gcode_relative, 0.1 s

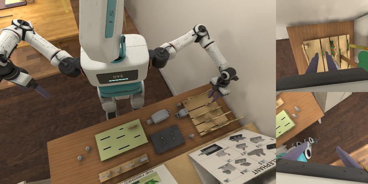R 130 -440 320, 0 0 -100, -48 -88 0, 128. L 219 645 74, 19 4 -98, 96 21 19, 30. Base. Camera 543 21 1008, -44 9 -90, 16 99 3

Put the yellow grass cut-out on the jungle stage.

T2 G91 G1 X4.6 Y-1.3 Z-0.8 A-0.8 B3.6 C-0.1 S29.6
